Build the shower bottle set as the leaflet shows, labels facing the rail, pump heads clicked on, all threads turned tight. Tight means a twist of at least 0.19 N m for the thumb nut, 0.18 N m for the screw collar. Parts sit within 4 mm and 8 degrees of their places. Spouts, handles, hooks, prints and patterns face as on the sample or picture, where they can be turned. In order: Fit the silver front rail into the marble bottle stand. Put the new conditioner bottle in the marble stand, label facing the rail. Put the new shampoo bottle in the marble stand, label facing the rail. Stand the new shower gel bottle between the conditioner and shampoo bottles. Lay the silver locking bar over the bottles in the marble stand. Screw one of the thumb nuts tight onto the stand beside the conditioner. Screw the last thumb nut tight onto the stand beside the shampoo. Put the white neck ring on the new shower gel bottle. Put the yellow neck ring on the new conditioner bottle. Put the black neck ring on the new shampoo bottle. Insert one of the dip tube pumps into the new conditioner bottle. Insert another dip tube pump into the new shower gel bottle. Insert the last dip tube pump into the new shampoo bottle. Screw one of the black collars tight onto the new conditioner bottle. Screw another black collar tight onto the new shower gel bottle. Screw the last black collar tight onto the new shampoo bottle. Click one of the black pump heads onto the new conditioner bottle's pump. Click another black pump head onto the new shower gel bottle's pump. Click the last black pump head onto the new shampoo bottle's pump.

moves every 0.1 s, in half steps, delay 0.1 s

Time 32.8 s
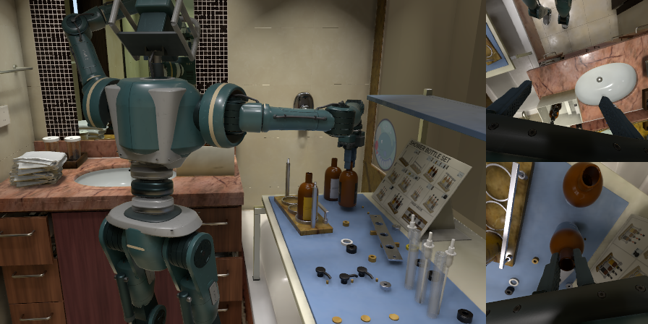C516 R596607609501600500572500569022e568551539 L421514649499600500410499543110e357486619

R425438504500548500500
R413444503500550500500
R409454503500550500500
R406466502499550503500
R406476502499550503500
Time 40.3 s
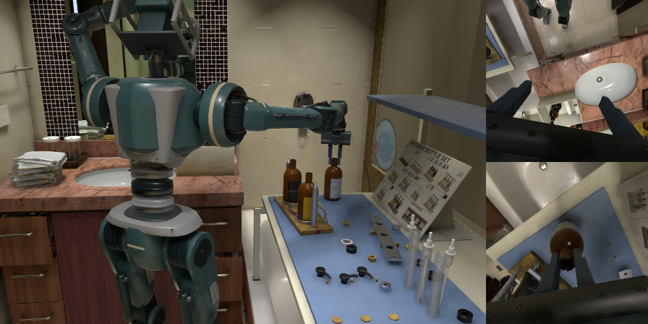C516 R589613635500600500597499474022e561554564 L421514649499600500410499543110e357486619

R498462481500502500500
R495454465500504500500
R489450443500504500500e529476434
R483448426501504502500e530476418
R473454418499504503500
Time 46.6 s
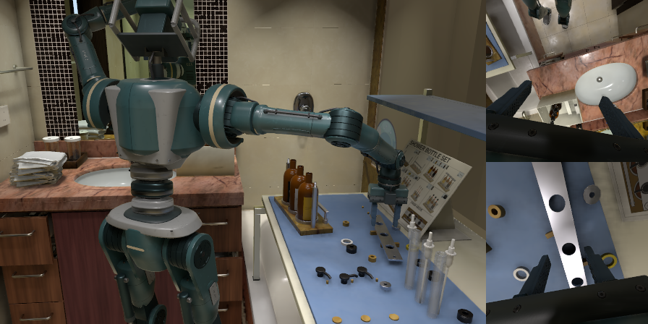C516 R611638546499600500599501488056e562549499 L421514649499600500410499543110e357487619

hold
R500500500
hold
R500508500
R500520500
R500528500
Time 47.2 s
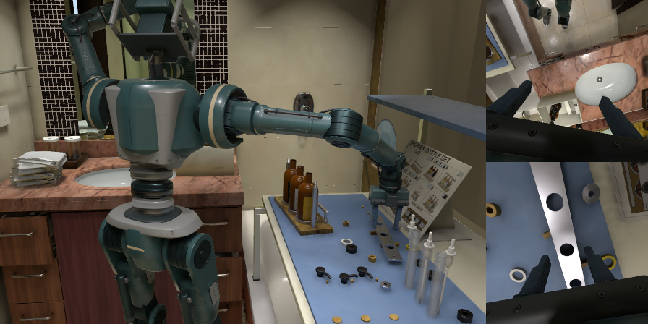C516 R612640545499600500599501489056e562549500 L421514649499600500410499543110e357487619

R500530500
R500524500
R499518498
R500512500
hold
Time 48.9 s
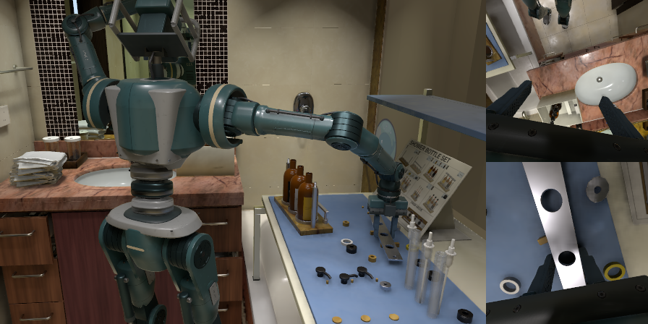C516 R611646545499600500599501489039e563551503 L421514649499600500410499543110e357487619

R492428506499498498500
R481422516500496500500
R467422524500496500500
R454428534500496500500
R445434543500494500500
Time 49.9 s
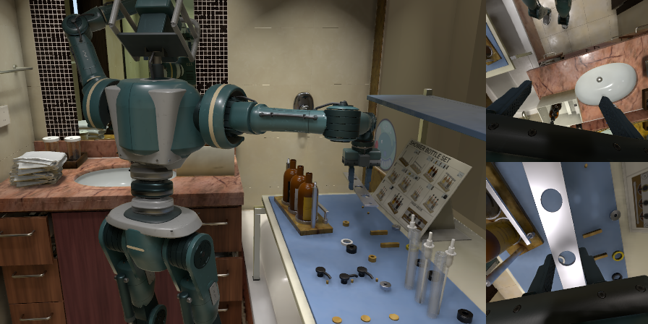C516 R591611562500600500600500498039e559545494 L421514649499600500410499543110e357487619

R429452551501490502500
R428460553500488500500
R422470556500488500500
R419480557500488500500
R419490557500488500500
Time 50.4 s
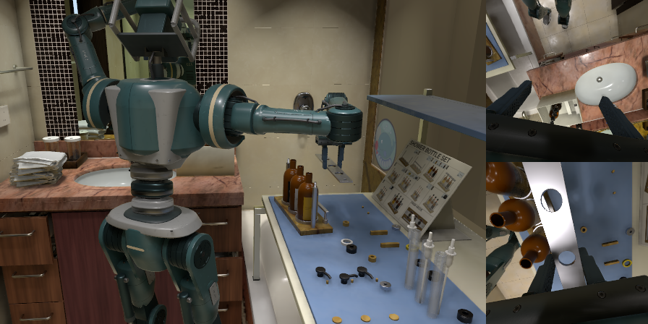C516 R571598577500600500600500508039e563547502 L421514649499600500410499543110e357487619

R424498555501490502500e518510562
R433506546501490502500e513506558
R449510537500490500500
R465512525500492500500
R480510514501494502500
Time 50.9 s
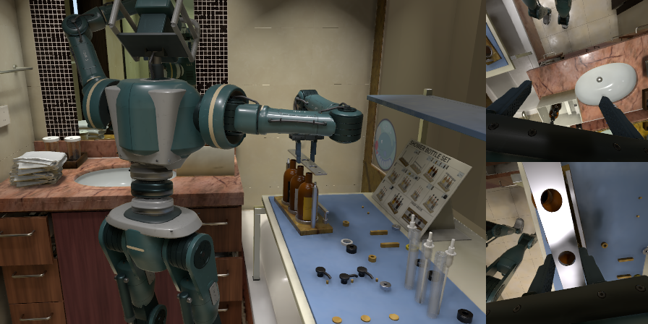C516 R552598591500600499598500519039e568550517 L421514649499600500410499543110e357487619

hold
hold
hold
R500500500
R500504500
R501510497
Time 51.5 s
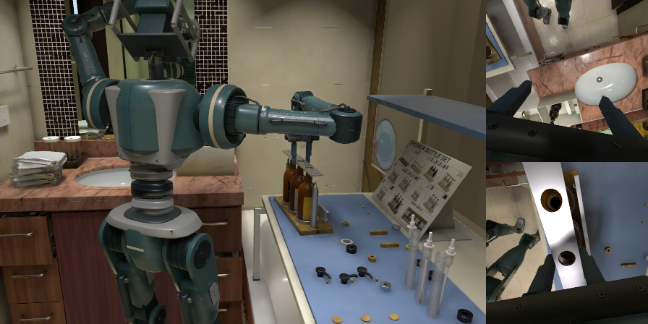C516 R550600593500600500598500521039e568551520 L421514649499600500410499543110e357487619

R501514497
R500516500500498500500
R500516500
R500512500
hold
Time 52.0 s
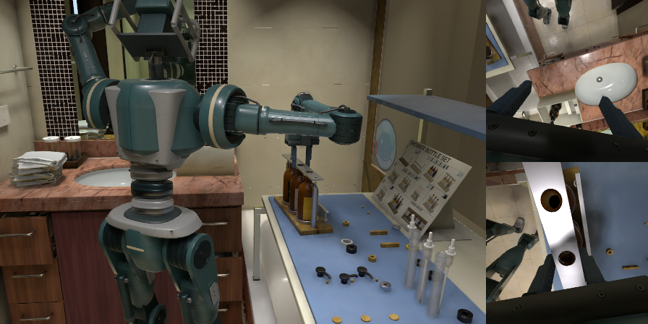C516 R550604593499600500598501522039e568552519 L421514649499600500410499543110e357487619

R500500500
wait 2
R500502500
R501506502500502500500
R501508502
R498510501
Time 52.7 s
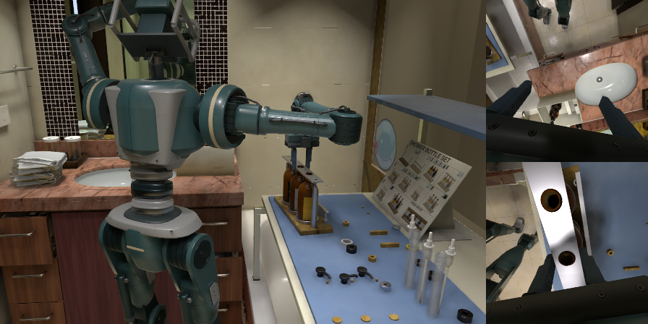C516 R550605593499600500598501521039e568552519 L421514649499600500410499543110e357487619

R498514501
R500518500
R500518500
R499514498
R500508500
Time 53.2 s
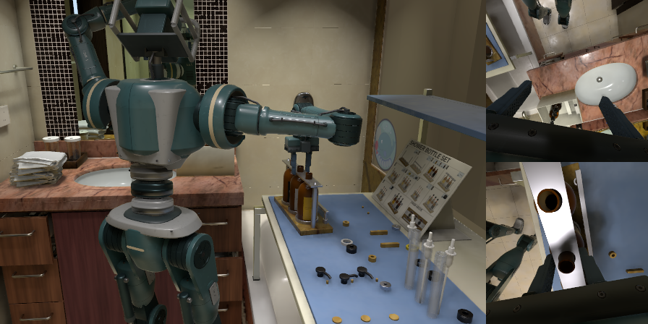C516 R550610593499600500598501521039e568553519 L421514649499600500410499543110e357487619

R500502500
hold
hold
R500502500500500500511
hold
hold
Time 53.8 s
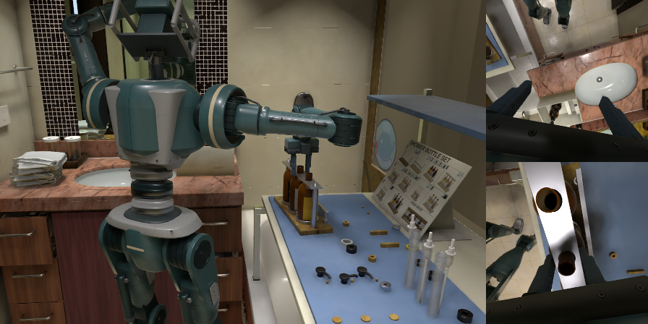C516 R550610593500600500598500521041e568553519 L421514649499600500410499543110e357487619

hold
R500488500
R501470497
R509456491
R517448485500498500500
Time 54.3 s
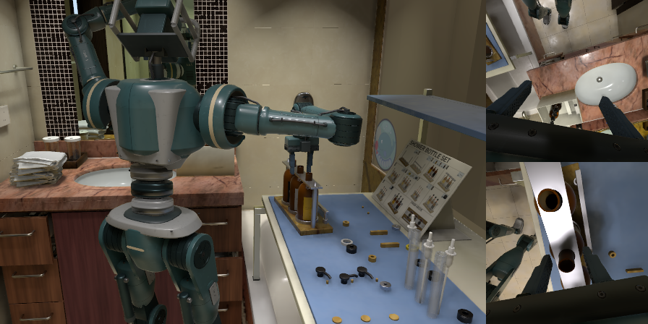C516 R550608593500600500598500521050e568553519 L421514649499600500410499543110e357487619

R529452478500494500500
R539466471500490500500
R555482466500482500500
R568498462500472500500
R579514461500464500500
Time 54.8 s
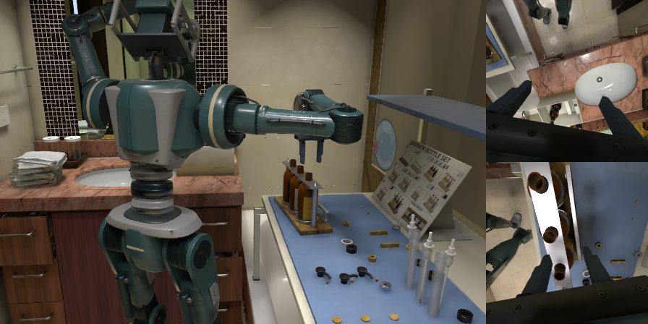C516 R559597586500600500596500530050e566549510 L421514649499600500410499543110e357487619

R585528465499456498500
R586540471499452498500
R580544478500450500500
R575546481500450500500
R572548484499450498500
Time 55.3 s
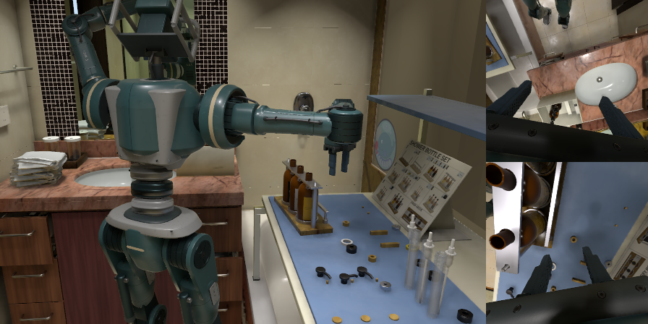C516 R581605577499600500576500565050e564548503 L421514649499600500410499543110e357487619

R572550489499452498500
R575552490500450500500
R576556489500450500500
R579558485502450499500
R580562483501454497500
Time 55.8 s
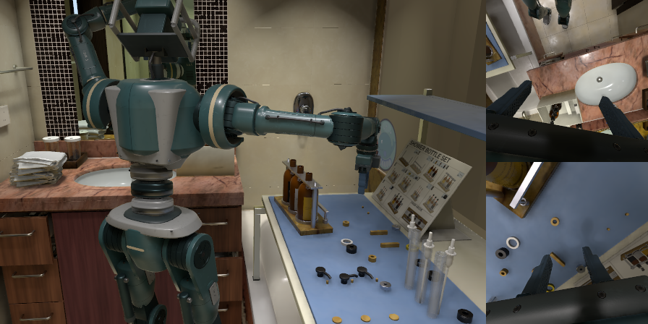C516 R602620572499600500538501592050e565551508 L421514649499600500410499543110e357487619

R580564483499458498500e509520549
R576560483500466500500
R569554482502474499500
R551548481499484498500
R532536488499492498500
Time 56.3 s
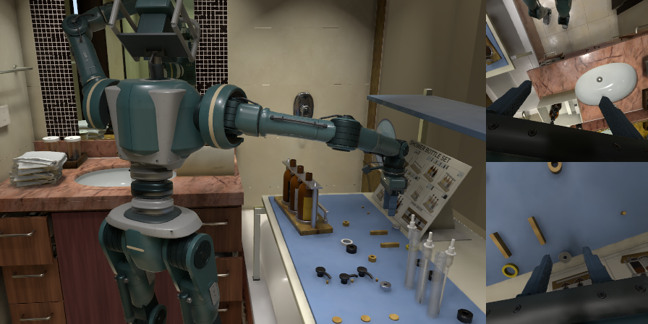C516 R623637566499600500503500600050e568558521 L421514649499600500410499543110e357487619

R516524492
R505510497
hold
hold
hold
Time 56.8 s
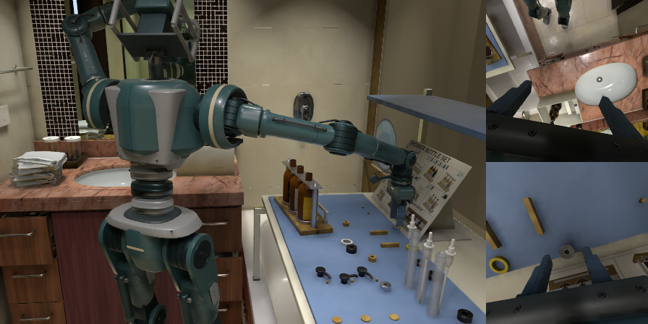C516 R628642564500600499500501600050e568562526 L421514649499600500410499543110e357487619

R502510499500500500491
R504520498
R503524501
R501526502
R500522500
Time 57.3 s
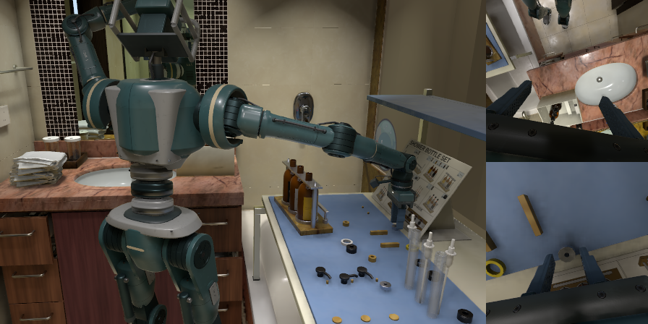C516 R628647564500600499500501600041e567564528 L421514649499600500410499543110e357487619

R500514500
R500506500
hold
hold
R500500500500500500478
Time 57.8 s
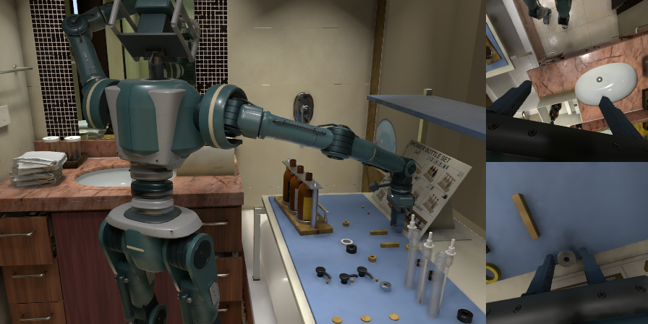C516 R628649564500600499500501600041e567566530 L421514649499600500410499543110e357487619

hold
hold
hold
R500498500
R500484500
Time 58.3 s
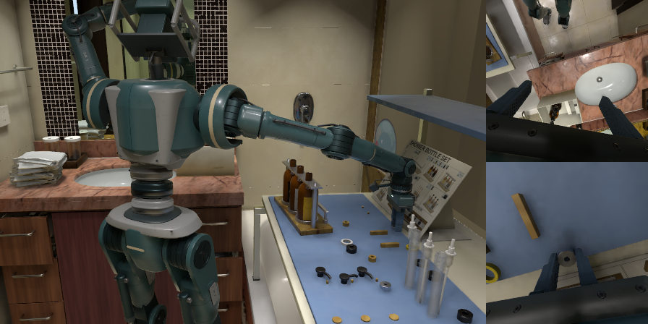C516 R628649564500600499500501600027e567566530 L421514649499600500410499543110e357487619

R500464500500500500490
R499448498
R500442500
R500450500
R500466500
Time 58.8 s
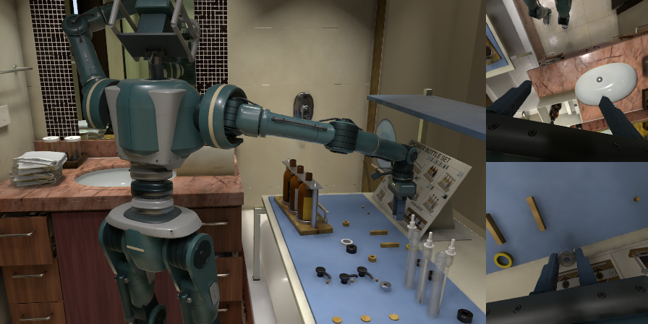C516 R628637564500600499500501600027e568560525 L421514649499600500410499543110e357487619

R500482500
hold
hold
hold
B496498500
B487493500
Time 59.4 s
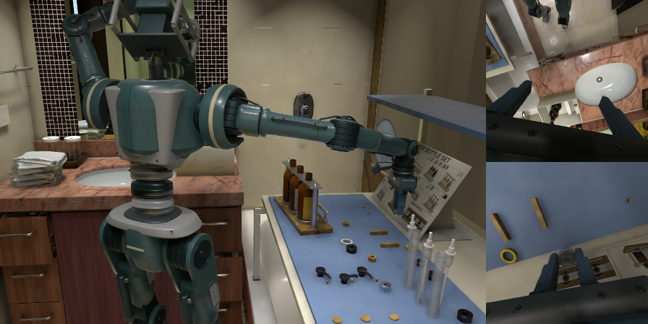C516 R628634564500600499500501600027e568558523 L421514649499600500410499543110e357487619

B474485500
R502500495503500501500 B462478500
B455473500
B453472501
B456474501
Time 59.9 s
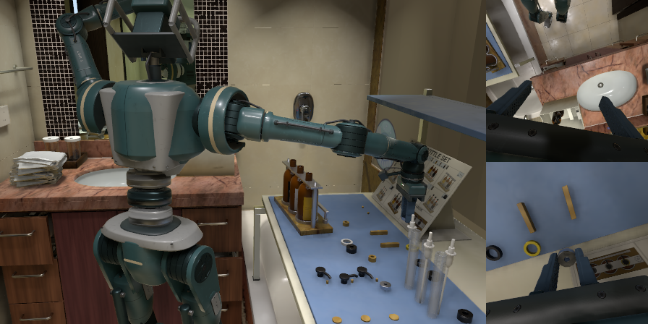C516 R630634546500600500500500600027e569558506 L422514631499600500410500543110e359487601

B463479500
B474485500
B487493500
hold
hold
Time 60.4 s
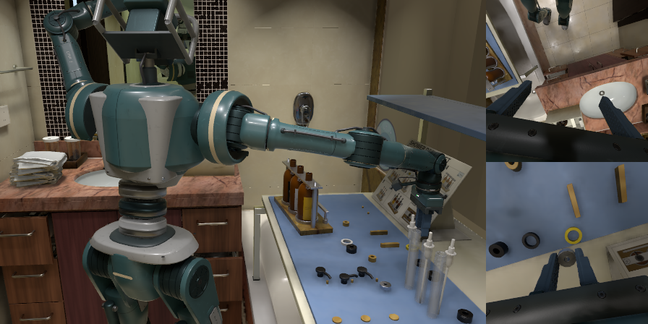C516 R631634525500600501500499600027e571558485 L424513609499600500410499543110e360487580

hold
hold
hold
hold
hold
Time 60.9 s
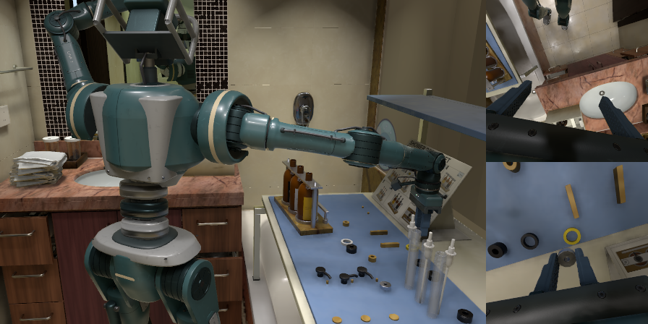C516 R631634526500600500500500600027e571558486 L423514611499600500410499543110e360487581

hold
hold
R487496506500492500500
R469492514500482500500
R447482524500476500500
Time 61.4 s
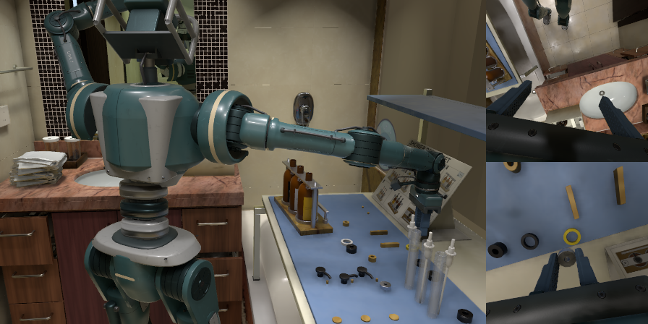C516 R630634527499600500497500600027e571558485 L424514611499600500410499543110e360487581

R429472533500472500500
R419462535500466500500
R417454534500460500500
R419446531499456503500
R426442525499454503500
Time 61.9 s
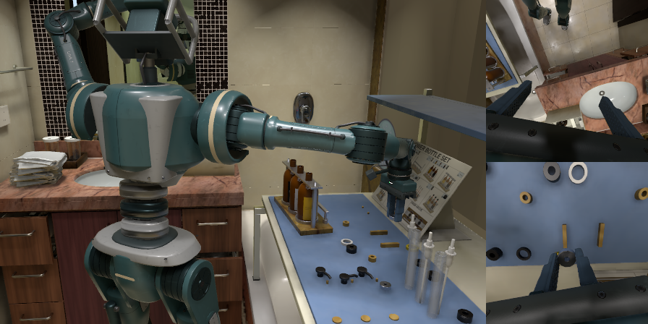C516 R611625536501600500468500595027e569553475 L423514611499600500410499543110e360487581

R431440523500452500500
R435442521500452500500
R435446521499452503500
R431452523499454503500
R421458530500454500500
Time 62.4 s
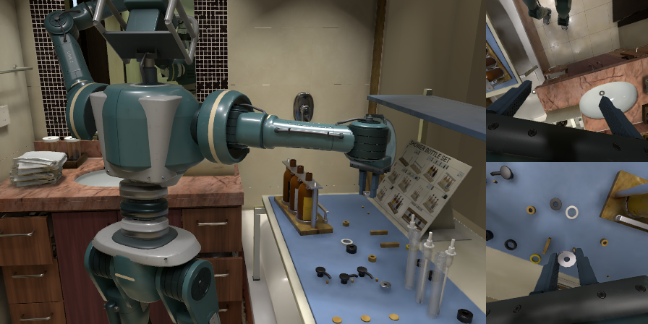C516 R594611542500600500433500574027e568550471 L423514611499600500410499543110e360487581

R412464534500454500500
R408474538498456501500
R410482539501462502500
R416490537501466502500e509498542
R427498532500470500500e506500541
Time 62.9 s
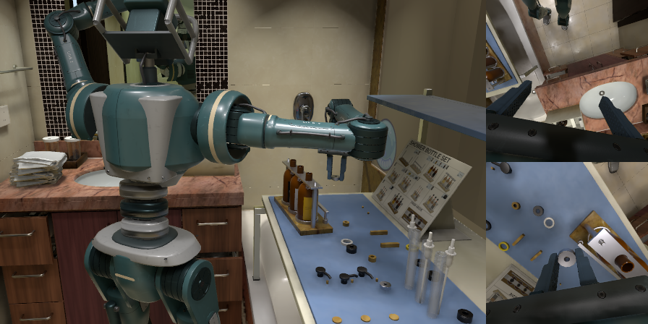C516 R569600553500600500407500536027e570551477 L423514611499600500410499543110e360487581

R451504523500476500500
R473508513499484503500
R489506505501492502500
hold
hold
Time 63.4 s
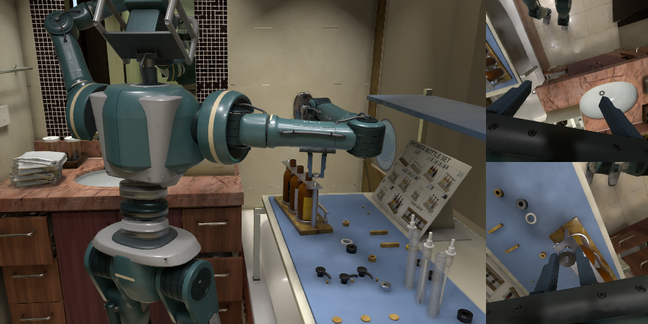C516 R557601558499600500402499517027e571551484 L423514611499600500410499543110e360487581

R500500500
R500502500
R500508500497500499500
R500514500
R501518502
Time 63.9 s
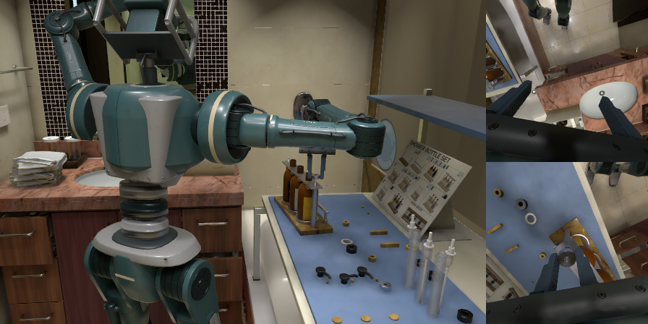C516 R557602558500600499401500517027e571551484 L423514611499600500410499543110e360487581

R500522500
R500518500
R500512500
R500506500
hold
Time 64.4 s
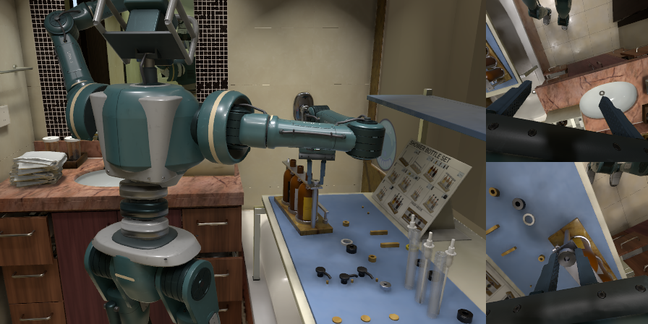C516 R557607558500600499402500517027e571552484 L423514611499600500410499543110e360487581

hold
R500502500500544500500
R500504500500588500500
R502504499500604500500
R502504499500606500500
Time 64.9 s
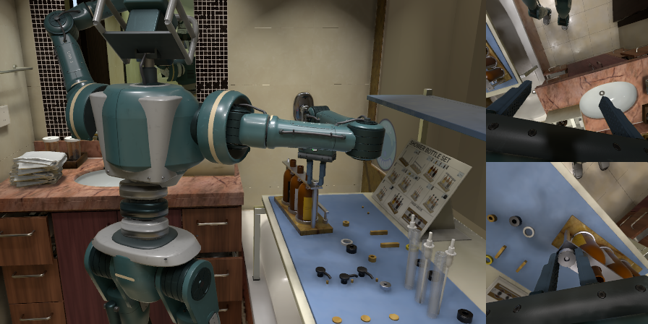C516 R557607558499600499417500556027e571553484 L423514611499600500410499543110e360487581

R499504498500606500500
R499504498500606500500
R499504498500606500500
R499504498500606500500e500494500
R499504498500606500500
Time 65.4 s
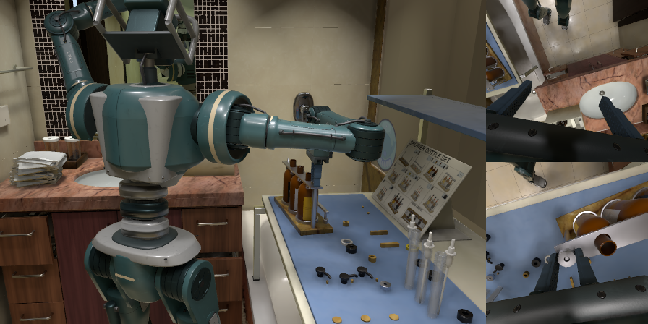C516 R557607558499600500503500600027e571553484 L423514611499600500410499543110e360487581

R499504498500606500500
R497504499500606500500
R497504499500606500500
R498504501500604500500
R498504501500604500500
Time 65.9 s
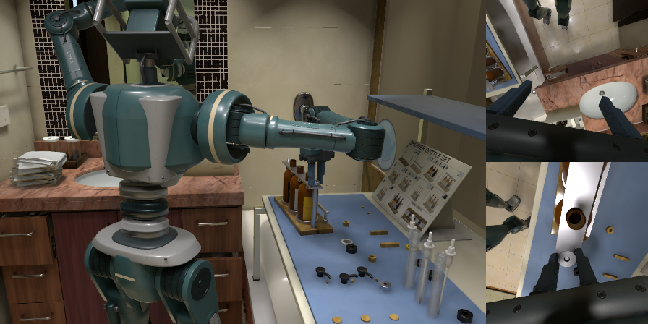C516 R557607558499600500586501551027e571553483 L423514611499600500410499543110e360487581

R498504501500606500500
R498504501500606500500
R498504501500606500500
R498504501500604500500e501494502
R498504501500604500500
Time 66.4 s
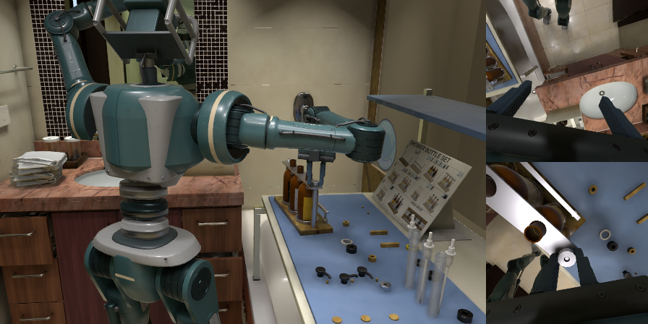C516 R557607558500600500589500455027e571554483 L423514611499600500410499543110e360487581

R499504503500606500500
R499504503500606500500
R499504503500606500500
R499504503500604500500
R501504502500604500500
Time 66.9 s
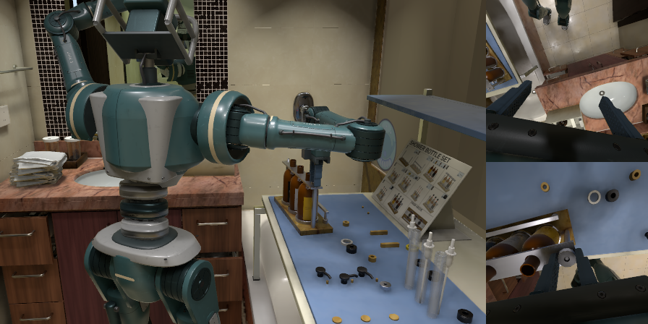C516 R557607558500600500510500401027e571553484 L423514611499600500410499543110e360487581

R501504502500606500500
R501504502500606500500
R501502502500604500500
R501502502500596500500e501494502
R501500502500562500500
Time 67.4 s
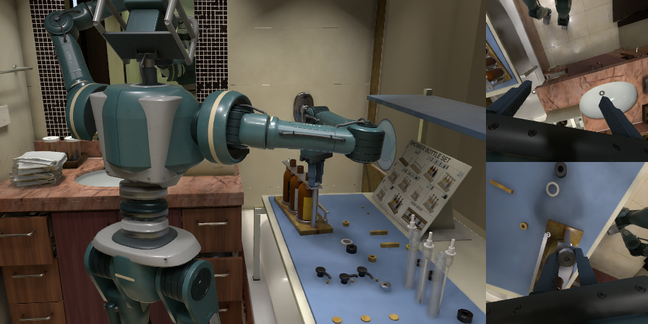C516 R557607558500600500423500437027e571554484 L423514611499600500410499543110e360487581

hold
hold
hold
R501500502500500500510
hold
hold
